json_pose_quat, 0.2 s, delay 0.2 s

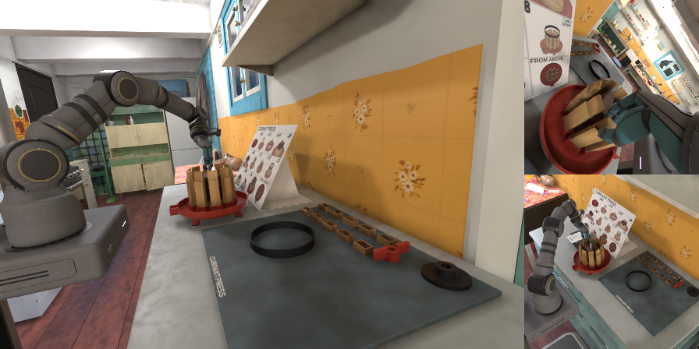R 436 225 147, -5 -12 -99, 4 -99 12, 15, tips 13 26 104, 18 53 105, 4 53 105. Base. Camera 358 -641 282, 29 93 -20, 95 -31 -8
{"arm": {"position": [0.436, 0.225, 0.147], "rotation": [0.059, 0.998, 0.017, -0.025], "gripper": 0.015, "thumb": [0.013, 0.026, 0.104], "index": [0.018, 0.053, 0.105], "middle": [0.004, 0.053, 0.105]}, "base": [0.000, 0.000, 0.000]}

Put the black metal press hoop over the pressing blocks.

{"arm": {"position": [0.435, 0.224, 0.162], "rotation": [0.058, 0.998, 0.022, -0.027], "gripper": 0.017, "thumb": [0.013, 0.025, 0.104], "index": [0.018, 0.055, 0.105], "middle": [0.004, 0.054, 0.105]}}
